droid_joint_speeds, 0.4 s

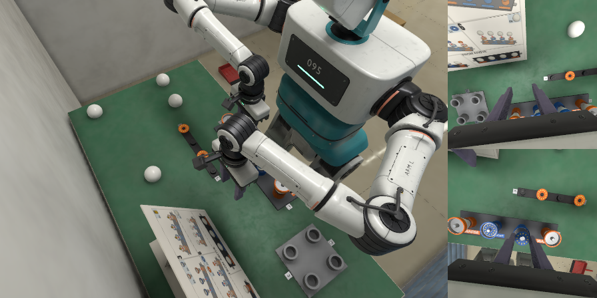R joints 108 26 -103 131 -80 76 -79, 284 -70 119, -1 0 -100, 0 -100 0, 39. L joints 94 26 -87 99 -86 94 -107, 440 80 148, 0 0 -100, 0 -100 0, 54. Torso joints 359. Base. Camera 639 329 848, -30 -44 -85, -84 54 1

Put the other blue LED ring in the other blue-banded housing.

[-0.01, -0.04, 0.00, -0.01, -0.01, -0.01, 0.03, 0.99, 0.00, 0.00, 0.00, 0.00, 0.00, 0.00, 0.00, 0.58, 0.000, 0.000, 0.000, 0.000]
